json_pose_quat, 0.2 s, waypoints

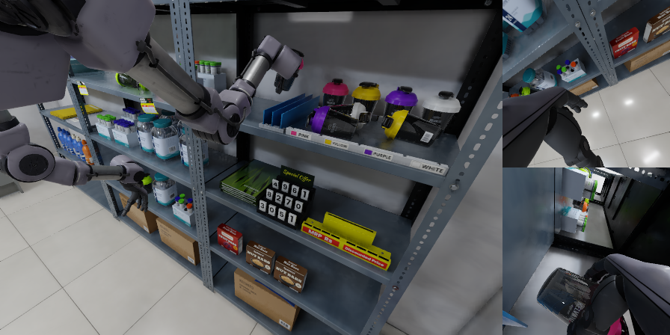R 803 -187 1414, 94 -15 -30, 23 94 26, 74, tips 15 2 125, 24 90 126, 5 92 125, -15 98 121, -37 89 109. L 330 263 858, -50 0 -87, -85 -18 49, 96, tips 15 12 123, 26 -105 124, 5 -106 125, -16 -106 122, -40 -102 103. Base. Camera -109 -518 1529, 77 40 -50, 47 -88 3
{"right": {"position": [0.803, -0.187, 1.414], "rotation": [0.590, 0.175, 0.788, 0.036], "gripper": 0.074, "thumb": [0.015, 0.002, 0.125], "index": [0.024, 0.090, 0.126], "middle": [0.005, 0.092, 0.125], "ring": [-0.015, 0.098, 0.121], "little": [-0.037, 0.089, 0.109]}, "left": {"position": [0.330, 0.263, 0.858], "rotation": [0.163, 0.742, -0.619, -0.198], "gripper": 0.096, "thumb": [0.015, 0.012, 0.123], "index": [0.026, -0.105, 0.124], "middle": [0.005, -0.106, 0.125], "ring": [-0.016, -0.106, 0.122], "little": [-0.040, -0.102, 0.103]}, "base": [0.000, 0.000, 0.000]}

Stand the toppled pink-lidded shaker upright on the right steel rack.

{"right": {"position": [0.824, -0.131, 1.401], "rotation": [0.601, 0.097, 0.793, 0.035], "gripper": 0.058, "thumb": [0.015, 0.032, 0.122], "index": [0.023, 0.078, 0.126], "middle": [0.005, 0.084, 0.124], "ring": [-0.014, 0.091, 0.122], "little": [-0.038, 0.088, 0.109]}, "left": {"rotation": [0.164, 0.742, -0.619, -0.198]}}
